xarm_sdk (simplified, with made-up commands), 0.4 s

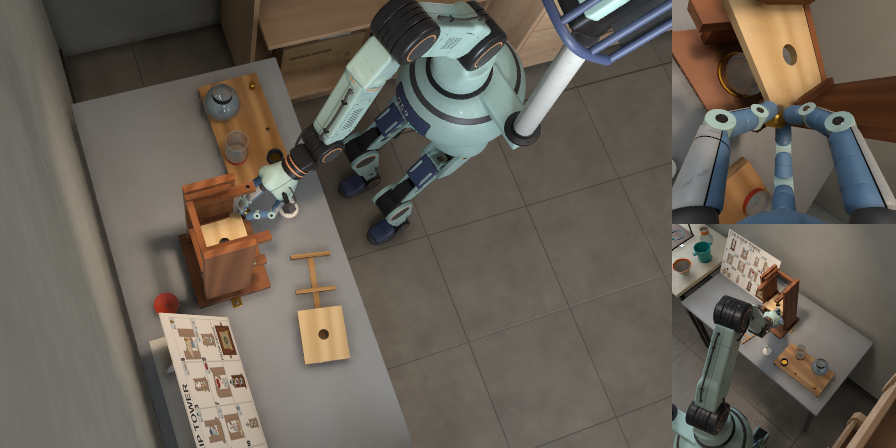R 587 64 190, 77 4 -64, 37 -85 39, 11, tips 0 -16 146, 7 4 143, -14 7 146. Base. Camera 938 578 1945, -28 -21 -94, -85 51 14
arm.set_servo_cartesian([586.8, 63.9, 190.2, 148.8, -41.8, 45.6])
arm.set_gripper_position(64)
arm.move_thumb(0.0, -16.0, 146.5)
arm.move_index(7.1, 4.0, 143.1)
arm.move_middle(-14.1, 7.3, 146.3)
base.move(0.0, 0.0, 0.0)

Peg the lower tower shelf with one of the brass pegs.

arm.set_servo_cartesian([586.7, 63.9, 181.9, 148.8, -41.8, 45.6])
arm.set_gripper_position(0)
arm.move_thumb(0.0, -9.6, 143.5)
arm.move_index(6.5, 4.4, 142.5)
arm.move_middle(-8.5, -0.6, 142.4)
base.move(0.1, 0.0, 0.0)
